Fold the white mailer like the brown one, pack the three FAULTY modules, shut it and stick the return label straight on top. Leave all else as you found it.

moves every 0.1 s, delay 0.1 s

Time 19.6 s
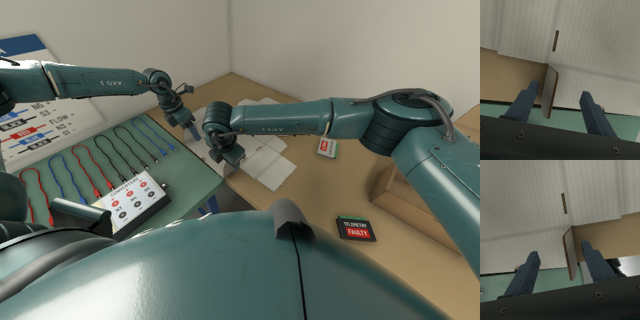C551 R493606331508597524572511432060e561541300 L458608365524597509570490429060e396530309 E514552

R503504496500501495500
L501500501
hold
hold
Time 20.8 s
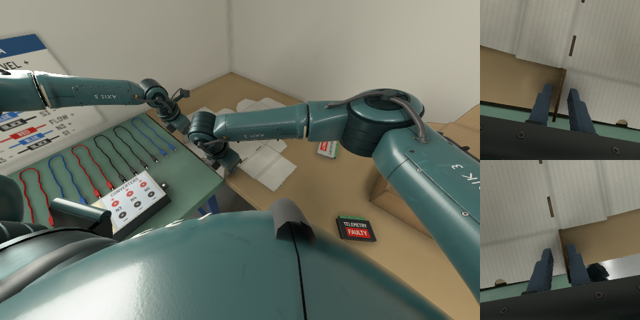C551 R495609329522595522571500429017e555541300 L455611368522595522571500430019e394531307 E514552

hold
hold
hold
R506498496495498505500 L505498495495498505500e511491509
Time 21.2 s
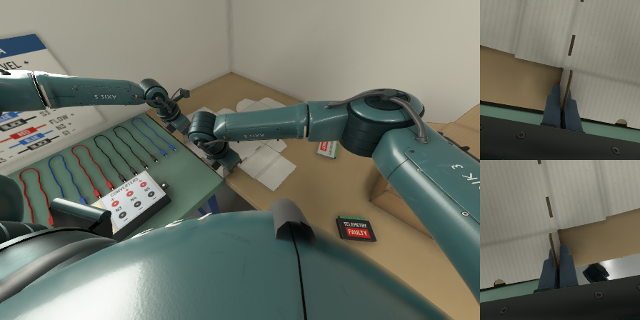C551 R495609329522595522571500429002e555541300 L455611368522595522571500429002e394531307 E514552

R514496492489496510500e534501500 L510496488489497510500
R521495489486495513500e543501498 L516495483486495513500
R524495487484495514500e548507494 L518495480484494514500
R526495486482494516500 L520495477482493515500
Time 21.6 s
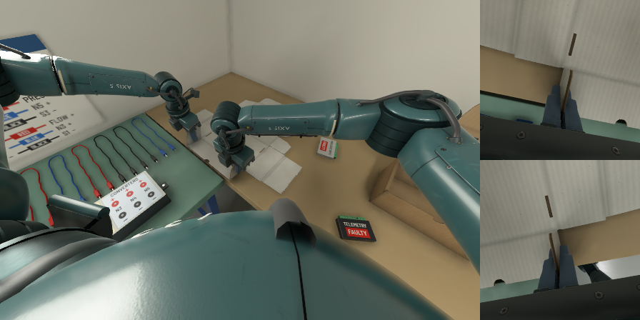C551 R502607325507599508574500433002e567541299 L460610362507600507574500433002e401527313 E514552

R529495486480493516500 L522495476480493516500
R530495487479493516500 L523496476479493516500
R529496487478493516500 L523496477479493515500
R527497489480494514500 L522498478480493514500
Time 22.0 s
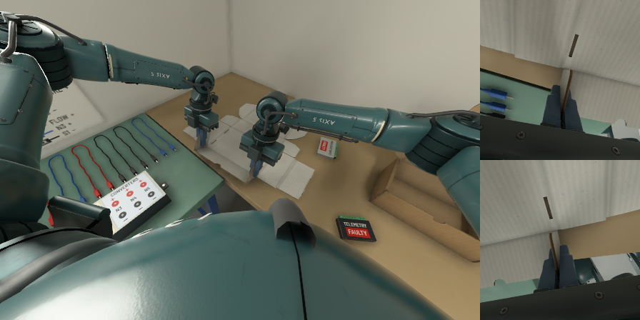C551 R515605319484596478581500441002e587547294 L469607352483596477581500441002e420524323 E514552

R525497490481494513500 L520499481481493512500
R521498493483495511500 L517500484483494510500
R516499495486496509500 L514500488486496509500
R508499498491497506500 L508501493491497505500
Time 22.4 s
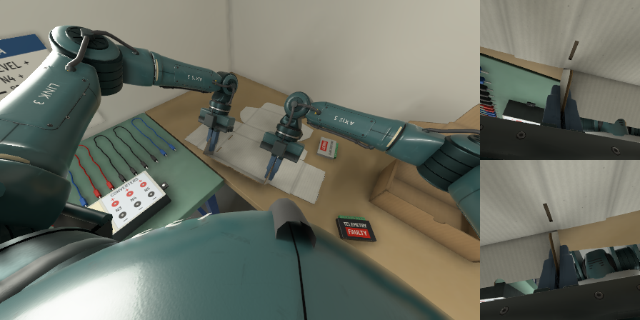C551 R525604315470583452585500447002e595554289 L477606344470582452585500447002e438529328 E514552

R502499500
hold
hold
hold
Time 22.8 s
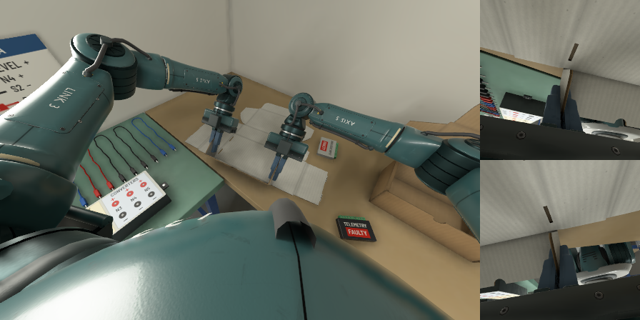C551 R527604315469579447586500449002e595556288 L478606343468579447586500449002e443532329 E514552

R498500500500500500540 L500502500501500500540
R498500500500500500540 L500502500501500500540
R499500501500500500540 L499501501500499500540
R500500501500500500540 L499500501500499500540
